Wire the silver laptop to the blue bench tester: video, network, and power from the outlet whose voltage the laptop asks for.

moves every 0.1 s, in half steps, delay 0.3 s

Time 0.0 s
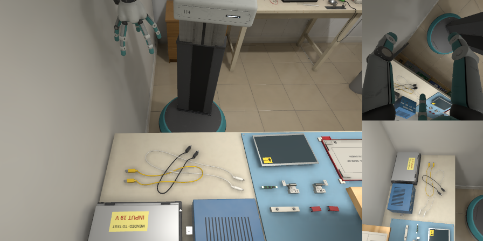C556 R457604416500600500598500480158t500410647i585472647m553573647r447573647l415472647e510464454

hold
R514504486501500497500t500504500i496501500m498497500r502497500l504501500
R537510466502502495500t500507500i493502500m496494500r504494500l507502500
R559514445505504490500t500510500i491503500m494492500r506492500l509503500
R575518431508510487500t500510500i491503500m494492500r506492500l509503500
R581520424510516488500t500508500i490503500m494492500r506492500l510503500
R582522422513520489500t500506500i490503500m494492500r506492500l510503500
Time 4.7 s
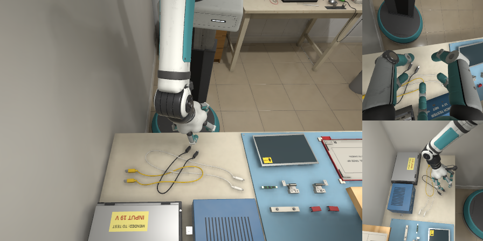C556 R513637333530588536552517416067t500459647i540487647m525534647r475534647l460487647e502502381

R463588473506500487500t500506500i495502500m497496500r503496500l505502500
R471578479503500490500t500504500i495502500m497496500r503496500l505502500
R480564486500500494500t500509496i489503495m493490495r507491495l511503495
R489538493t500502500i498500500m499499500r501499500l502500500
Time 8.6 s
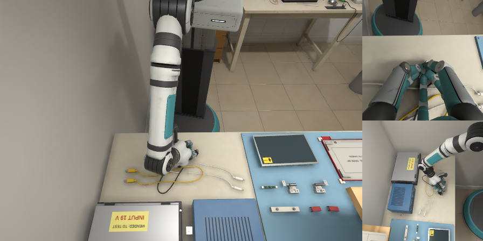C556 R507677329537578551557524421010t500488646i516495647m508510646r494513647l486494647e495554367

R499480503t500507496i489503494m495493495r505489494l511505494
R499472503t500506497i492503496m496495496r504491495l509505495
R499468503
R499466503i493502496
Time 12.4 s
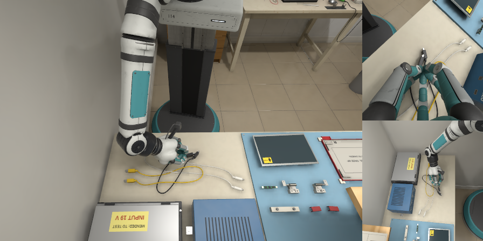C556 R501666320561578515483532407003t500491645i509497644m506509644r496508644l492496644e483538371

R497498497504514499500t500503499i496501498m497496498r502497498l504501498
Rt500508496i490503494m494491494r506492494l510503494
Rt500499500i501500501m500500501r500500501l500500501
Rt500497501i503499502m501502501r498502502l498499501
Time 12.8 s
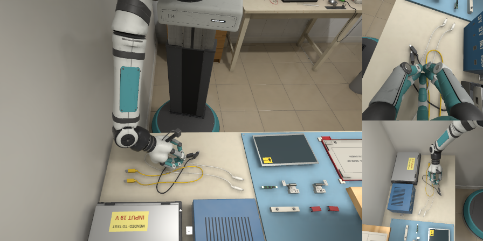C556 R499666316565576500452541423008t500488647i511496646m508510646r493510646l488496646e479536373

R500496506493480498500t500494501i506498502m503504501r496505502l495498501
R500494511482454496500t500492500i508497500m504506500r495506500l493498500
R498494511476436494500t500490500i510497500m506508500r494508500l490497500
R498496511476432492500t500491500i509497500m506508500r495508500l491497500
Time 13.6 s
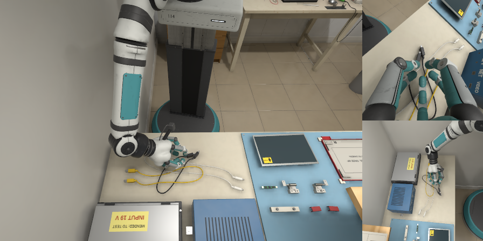C556 R499665319565574517495527404030t500476647i522493646m514519646r487518646l478493646e480541371

hold
hold
R517506511498502501500
R534516518495502504500
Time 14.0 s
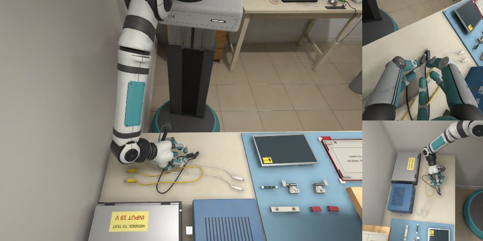C556 R499668320563573525513522403034t500475647i524492647m515520647r486520646l476492646e481547371

R543518520495502504500
R541518519495502504500
R524522513496502501500
R506528506
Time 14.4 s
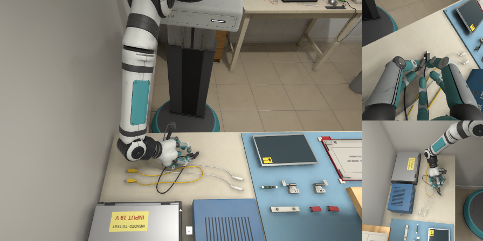C556 R504670322562575523512520403034t500475647i524492647m515520647r486520646l476492646e483545370

R498524501
R493516498
R494510500
R494506500r496502502
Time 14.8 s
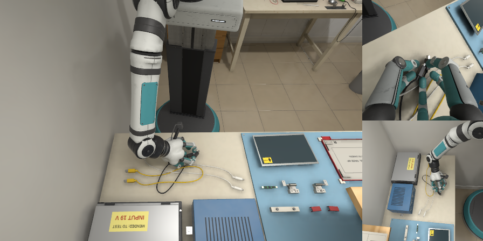C556 R509676324562576521511518402033t500475647i524492647m515520647r486520646l476492646e485545369

R494504500r493503503l497501502
Rr492504504l496501502
Rr490505504l494501502
Rt500504500i496501500m498497500r496500503l499502502
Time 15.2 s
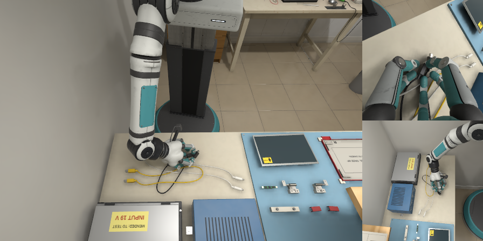C556 R508677323562576521511518402030t500475647i524492647m515520647r491517644l480491645e485548369

Rt500507500i493502500m496495500r499497502l503503501
Rt500510500i490503500m494492500r501494502l506504501
Rt500506500m494491500r499497502l503503501
Rt500506499i494502499m497495499r499496501l504503500
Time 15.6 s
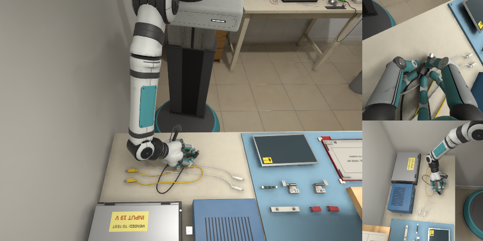C556 R507677323562576521511518402027t500477647i522493647m514519647r492517645l481491646e485548369

Rt500502499i496501498m499498499r498498500l502502499
Rt500505498i491503496m496496497r502493497l507503497
Rt500506497i489503494m495495496r503492495l509504495
hold
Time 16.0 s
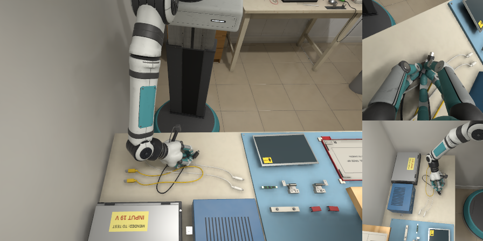C556 R507677323562576521511518402012t500486647i517495648m509511647r493513647l484494647e485548369

R501498504i488503494m496495496r503492495l509504495
Rt500506497i488504494m495494496r504491495l510504494
R501496504t500507496i487504493m494493495r505490494l512504493
R499494504t500508496i487505493m494492495r506489494l513505493
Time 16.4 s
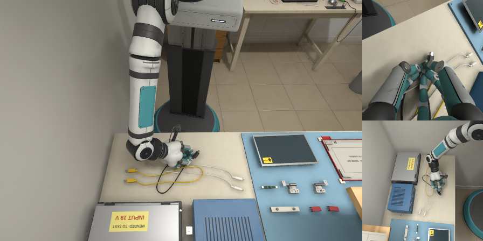C556 R507677323562575521511518402010t500487646i516495647m507510645r494513646l485495647e485548369

R499490503m494492494
R499482503t500505498i492503496m496495497r503492496l509504495
R501476502
R501470502t500505497i492503496r503491496l510504495
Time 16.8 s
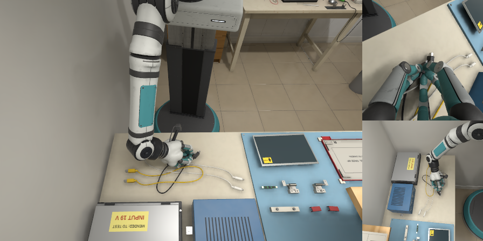C556 R507677324562576521511518402009t500488646i513496646m507510645r494512646l485495647e485548369

R499466503m495494496
R498464501
R499466503
R499474503
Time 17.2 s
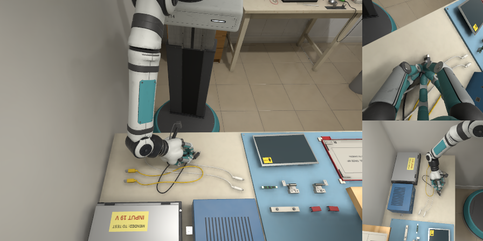C556 R507671323562576521511518402010t500488646i513496646m508510646r494512646l485495647e485543370

hold
hold
hold
hold
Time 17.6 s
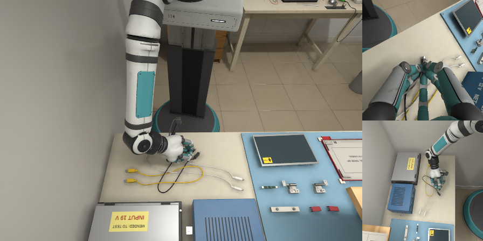C556 R507666323562576521511518402009t500488646i513496646m508510646r494512646l485494647e485537370

R490498489506528500500
R480498475514556497500
R475498473519566495500
R477500477521566494500t500506497i491503495m495493495r504490495l511504494
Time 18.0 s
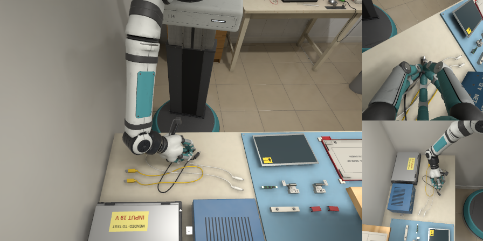C556 R507666323562576520509519402009t500488646i513496646m508510646r494512646l485494647e485537370

R480500480524566491500t500507496i489504494m494492494r505489493l512505492
R482500481526566489500t500508496m493491494r506488493l513505492
R482500481525564487500
R484498480526562484500i488504493
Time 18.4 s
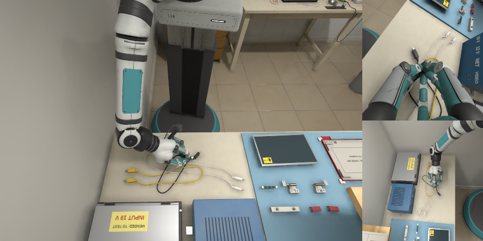C556 R503666316569572499464534413009t500488646i513496646m508510646r494512646l485494647e479537372

R484500480529560479500
R485500482527560475500
R485500482527558473500
R483498483527556469500
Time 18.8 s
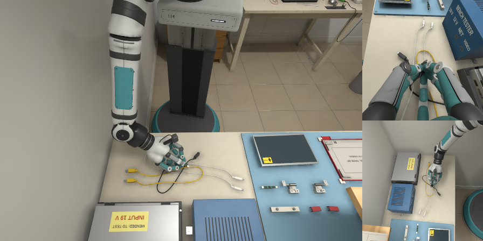C556 R499666311572566479434554447009t500488646i512496646m507509646r494512646l485494647e475537374

R485500482528554465500
R484502480526552461500
R484500480523550458500
R482500481522548454500
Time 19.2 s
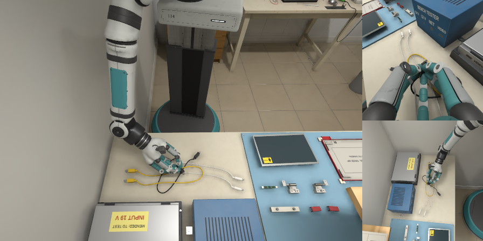C556 R496666306572557461435576491009t500488646i512496646m507509646r494512646l485494647e472540375

R484502480520546450500
R483502476518544449500
R482504473513540447500
R480506469508536446500
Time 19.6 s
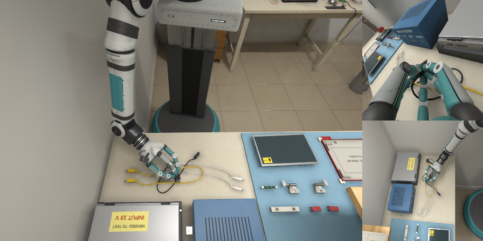C556 R493666301571542444466591525009t500488646i512496646m507509646r494512646l485494647e468547376

R485510465503528456500
R489510464501518472500
R494508479499508485500
R498502494t500507496i490504495m494493495r504490494l512505493
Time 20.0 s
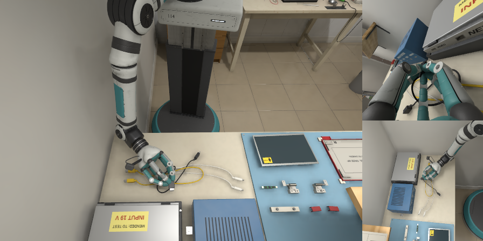C556 R488667294565521427512592538009t500488646i512496646m507509646r494512646l485494647e467559377

Rt500506497i491503496m495494496r504491495l511504494
Ri492503496r503491496l510504495
R501498502
hold
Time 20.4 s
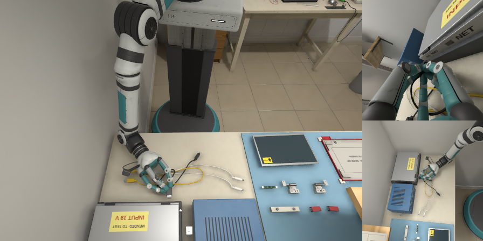C556 R487668289563515424523590536009t500488646i512496646m508509646r494512646l485494647e468568377

hold
R501498502
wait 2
R501502496497504503500
R500508489496508506500
R501506491
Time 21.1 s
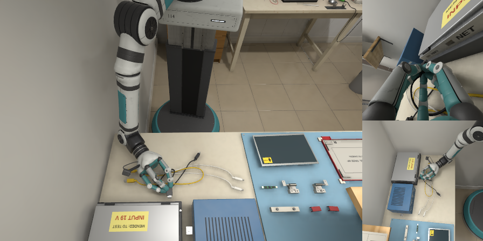C556 R487668289563515424523590536009t500488647i512496646m508509646r494512647l485494648e468568377

hold
R500498500500502500500
hold
hold
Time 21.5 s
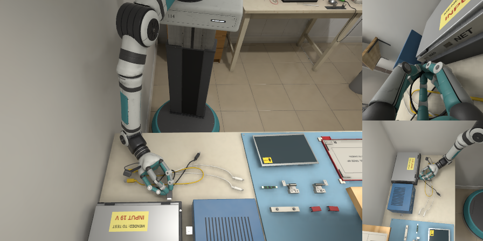C556 R487670287560515421521592534009t500488647i512496646m508509646r494512647l485494648e470569377

R499498498
R499498496
R500498494
R500498494
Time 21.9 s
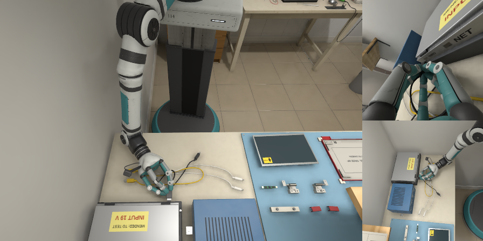C556 R487670287559515421522592534009t500488647i512496646m508509646r494512647l485494648e470568377

R500498494
R500498494
Rt500507496i491503495m494493495r504490494l512505493
Rt500508495i490504494m494492494r505489493l513505492
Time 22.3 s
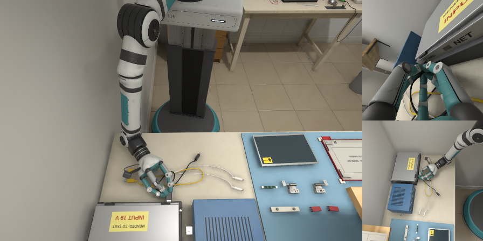C556 R487670286559515421522591534009t500488647i512496646m507509646r494512647l485494648e470569377

Rt500509495i488504493m493491493r506488492l514505491
hold
Rr506488493l514505492
R501500496
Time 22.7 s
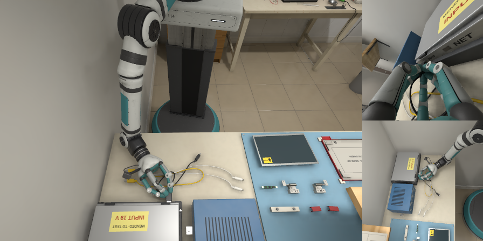C556 R487670285560515421522591534009t500488646i512496646m507509646r494512646l485494647e470570377

R500502494
R500502494
R500504494
hold
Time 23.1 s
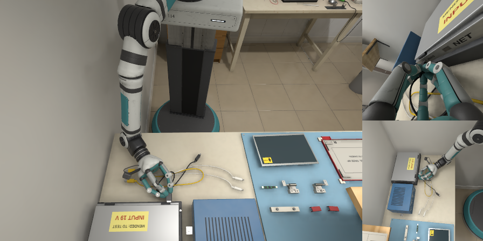C556 R487670285560515421522591534008t500488646i511496646m507509646r494512646l485494647e470570377

R502502493
hold
hold
R501504491t500513493i483507489m489486489r509482488l521507487
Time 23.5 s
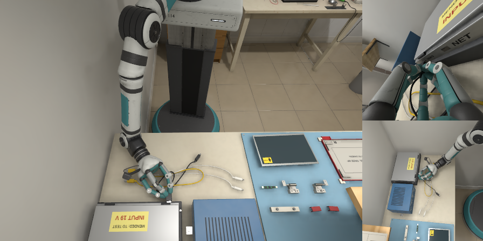C556 R487670285560515421521592534008t500488646i511495646m507509646r495512646l485495647e470571377

R502504489t500518489i477509483m486481483r513477482l527509481
R502504487m485480483
R503504484
R502502482t500517489i477509483r513477482l527510481
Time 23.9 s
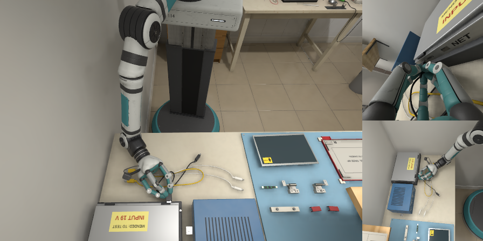C556 R487671285560516421521591534008t500489646i511495646m507509646r495512646l485495647e471571377

R504502482
R504502482
hold
hold
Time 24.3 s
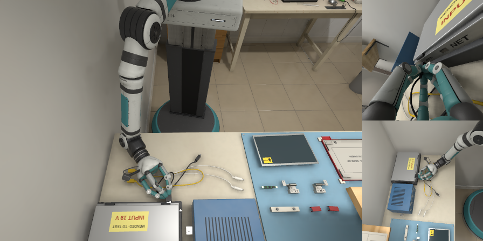C556 R487671284559516421522591534007t500489646i510496645m506509646r495512646l489493646e471572377

R507502495t500523483i470510474m481474473r518470473l530515474
R508500504t500524482i469511472m480472471r519469470l532515471
R510502505t500525482i468511471m480472470r519468470
hold
